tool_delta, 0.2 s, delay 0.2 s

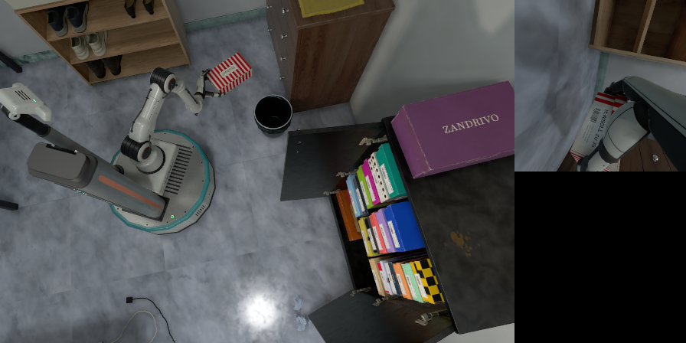R -363 1807 1155, 72 49 49, -56 0 83, 136, tips 23 -18 172, 30 153 173, 6 152 174, -18 158 167, -40 148 145. Base. Camera 1987, -5 96 29, 100 5 0

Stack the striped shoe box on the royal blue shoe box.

R451413469497499499498t493523503i499478506m500493501r501495502l501501500 B500500500
